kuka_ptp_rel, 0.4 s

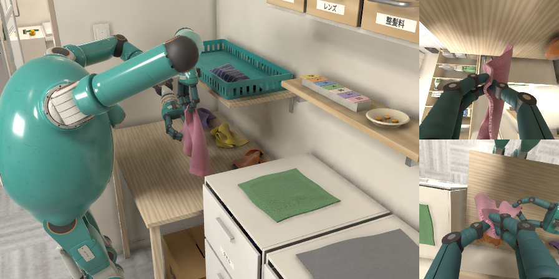R joints 116 56 -88 108 113 -84 -28, 400 -103 316, 0 -4 -100, -20 98 -4, 0, tips 0 -5 142, 12 7 145, -12 7 145. L joints 84 59 -94 111 -41 19 24, 398 -8 173, -1 -84 -55, 100 0 -1, 0, tips 0 7 143, 12 -7 145, -12 -7 145. Torso joints 485. Base. Camera -68 -1414 868, 34 83 -43, 92 -39 -3

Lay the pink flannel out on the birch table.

R: PTP_REL {A1 -1.52, A2 1.12, A3 1.81, A4 2.82, A5 -1.37, A6 0.60, A7 -8.04}
L: PTP_REL {A1 9.59, A2 2.24, A3 -8.35, A4 3.63, A5 -2.88, A6 -0.53, A7 6.81}
L: SET_middle({middle_x 0.0, middle_y 0.9, middle_z -0.6})
